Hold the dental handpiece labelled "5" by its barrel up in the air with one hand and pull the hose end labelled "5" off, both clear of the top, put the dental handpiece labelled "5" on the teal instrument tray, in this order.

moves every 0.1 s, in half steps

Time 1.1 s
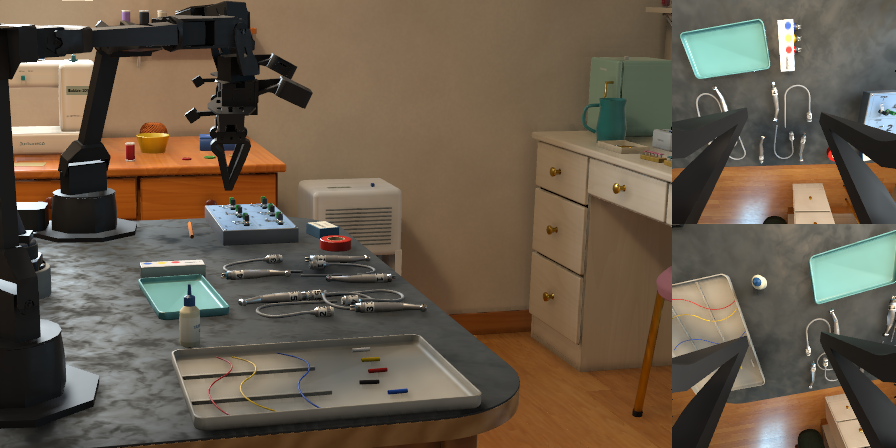C512 R465571639499600499488501599066 L455567725499600501489499599066

R500488500503500496500 L498480502496500497500
R501502510503498494500 L504482501491500495500
R501524524501496490493 L510484497481498489496
R501548547502494484500 L527494494466496483500
R500568571504490474495 L542498490453492477497
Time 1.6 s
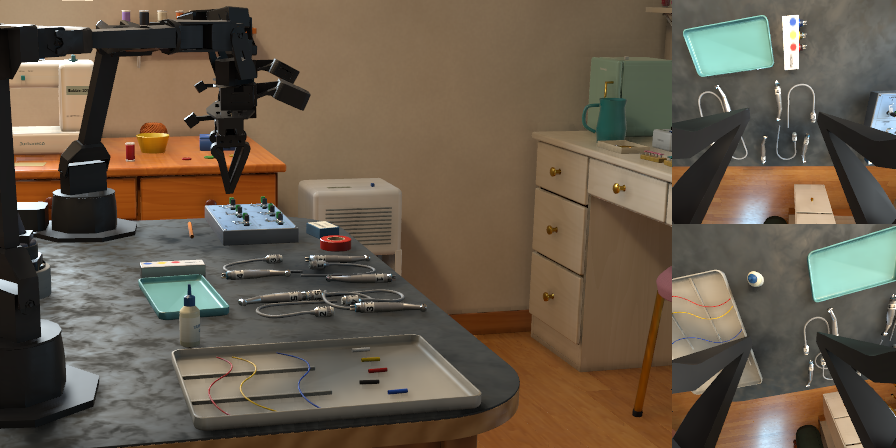C512 R465573641503600500487500599059 L457570724500600496488504599062

R501582591507486467500 L555500484439490473500
R499590603510482461494 L562508479432488470497
R502596611510480457500 L564512475428488469500
R504600614510480457495 L569512474426488467497
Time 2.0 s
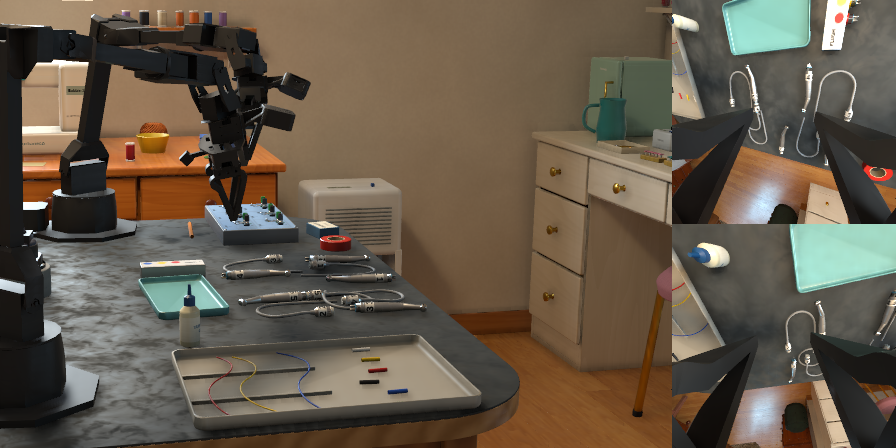C512 R465585653518598504482500598048 L465576721511595471486530594056

R506602614510480457500 L570522474428486469500
R506604612510480459496 L573538472429484472500
R516600601509482463500 L568542476433482476500
R528594587510486471500 L566540479439482477497
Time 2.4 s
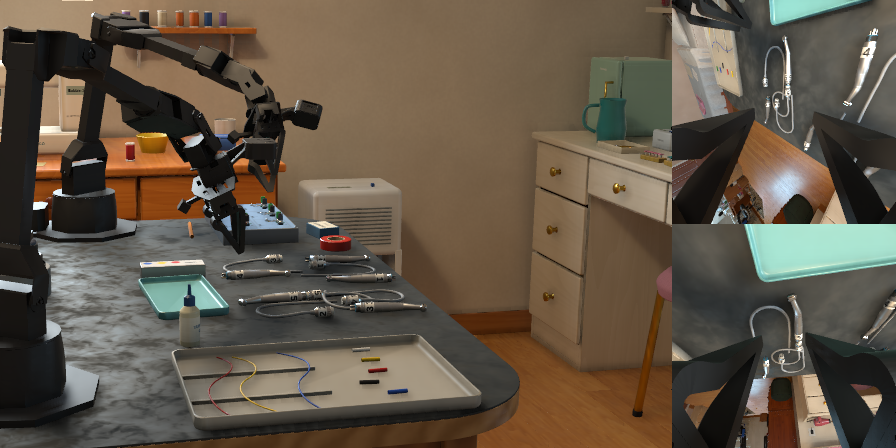C512 R467601670539591511473500596039 L475585716524576440489563577053

R533578563507490481500 L559540486450482485500
R532558543506494489500 L548534493461484488500
R526534528 L535520499473486494500
L522510501
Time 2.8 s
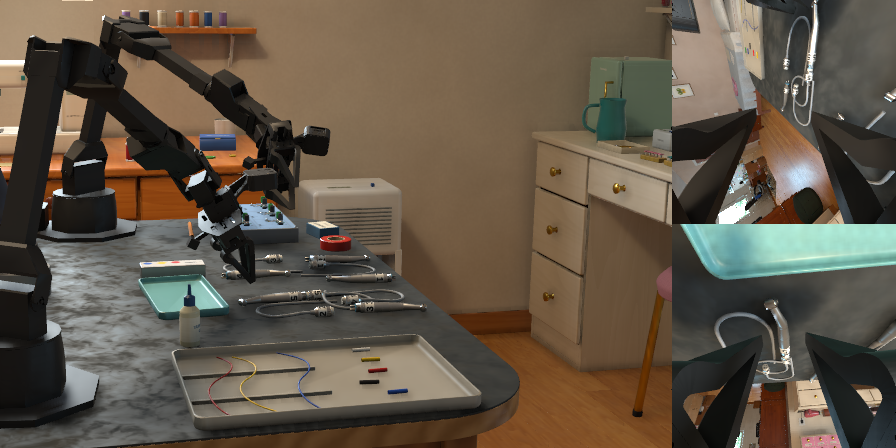C512 R471615679547587515468501595039 L483591713536555424492583556050

R514498514
R510490512
hold
hold
